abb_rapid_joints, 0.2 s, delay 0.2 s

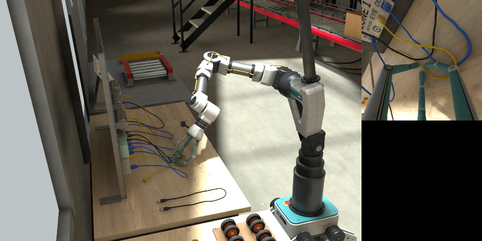R joints 118 28 -112 100 -120 53 73, 722 2 17, 66 17 -73, -71 -18 -68, 19, tips 0 -16 199, 14 8 199, -14 8 199. Torso joints 211. Base. Camera 1006 1560 986, -18 -88 -43, -97 23 -7
MoveAbsJ [117.5,28.1,-112.5,100.4,-120.4,53.3,73.3], vmax, fine, tool0;
g_MoveTo 18.9;
Set_thumb [0.0,-15.7,199.3];
Set_index [13.9,8.0,199.5];
Set_middle [-13.6,8.1,199.2];
Set_torso [211.0];
Set_base [0.0,0.0,0.0];

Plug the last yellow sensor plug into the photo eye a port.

MoveAbsJ [117.0,28.0,-112.8,100.7,-121.5,53.2,74.3], vmax, fine, tool0;
g_MoveTo 4.5;
Set_thumb [0.0,-8.7,199.2];
Set_index [6.7,4.1,199.3];
Set_middle [-8.1,4.8,199.0];
Set_base [0.1,0.0,0.0];
